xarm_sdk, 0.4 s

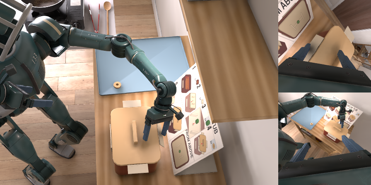R 314 -97 447, 31 67 -67, 94 -15 30, 110. L 648 138 154, 15 -51 -84, -42 -81 42, 92. Base. Camera 880 -430 1340, -28 49 -82, 84 54 4
right.set_servo_cartesian([313.5, -97.1, 447.2, 156.3, -42.6, 97.8])
right.set_gripper_position(850)
left.set_servo_cartesian([648.4, 137.7, 153.9, 153.6, -19.4, -18.1])
left.set_gripper_position(709)
base.move(0.0, 0.0, 0.0)

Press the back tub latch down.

right.set_servo_cartesian([313.8, -97.0, 446.8, 156.3, -42.6, 97.8])
left.set_servo_cartesian([642.2, 133.7, 125.7, 154.0, -19.6, -18.2])
base.move(0.2, 0.1, 0.0)
